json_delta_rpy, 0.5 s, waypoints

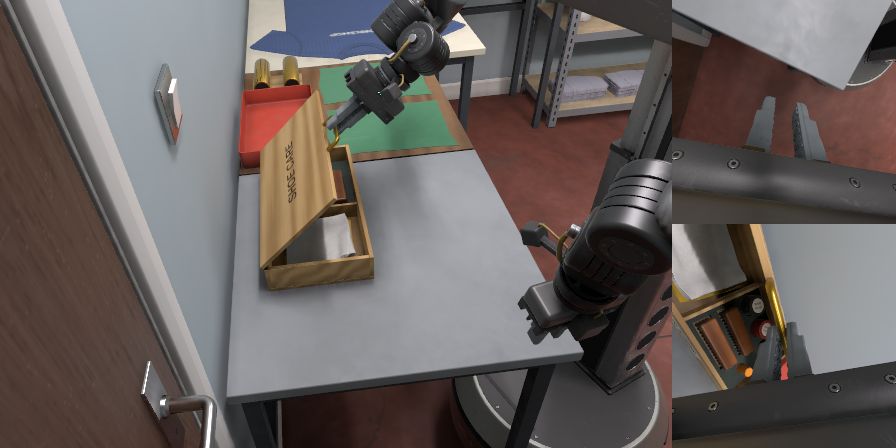R 476 -301 1025, 72 -28 -63, 59 -23 78, 8. L 424 210 944, -5 -25 -97, -99 17 0, 20. Camera 851 500 1553, -31 -69 -66, -89 46 -6

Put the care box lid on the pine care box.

{"right": {"position": {"x": -50.7, "y": 23.0, "z": -94.3}, "rotation": {"roll": -0.1, "pitch": 0.0, "yaw": 0.0}, "grip": 0.00}, "left": {"position": {"x": 0.5, "y": 0.9, "z": -0.3}, "rotation": {"roll": -0.1, "pitch": 0.0, "yaw": 0.0}}}
